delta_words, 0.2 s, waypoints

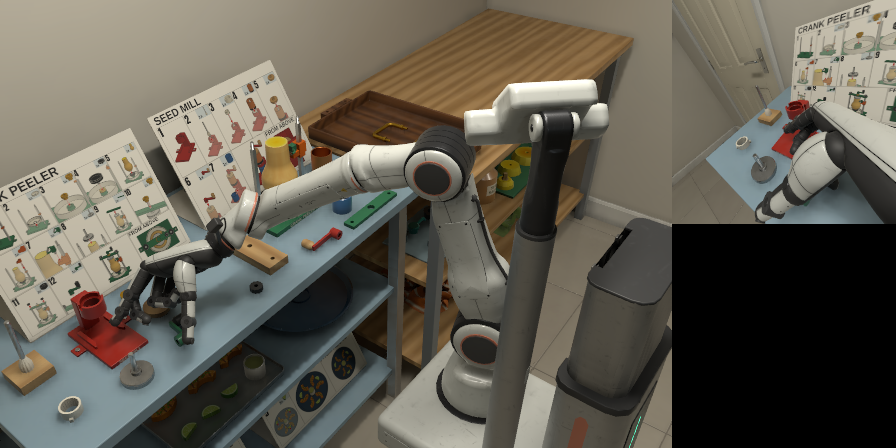R -389 915 928, -27 64 -72, -94 0 35, 112, tips 21 -16 175, 28 143 179, 4 92 161, -14 57 94, -31 55 85. Base. Camera 985, -2 59 80, 100 4 0

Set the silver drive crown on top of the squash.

R right 0 close 13t500500500i495506498m504471449r500500500l500500499
